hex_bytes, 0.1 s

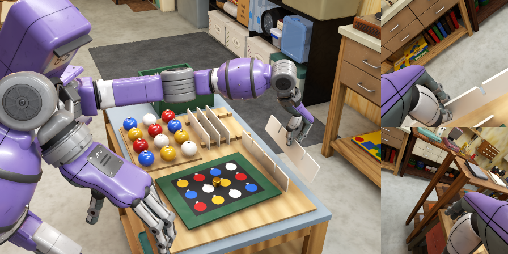R -96 418 410, 0 100 0, 96 0 -29, 96, tips 15 -12 123, 21 106 124, 4 106 125, -13 107 122. L 286 682 994, -27 96 -9, -90 -28 -33, 0, tips 15 -39 124, 24 -53 126, 6 -54 125, -10 -42 56. Base. Camera 825, -1 53 85, 100 2 0

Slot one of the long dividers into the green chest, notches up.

800800800800800800000800800800800800800800800800800800800800800800800800800FFF8008008008008008008008008008008008007AD86A800
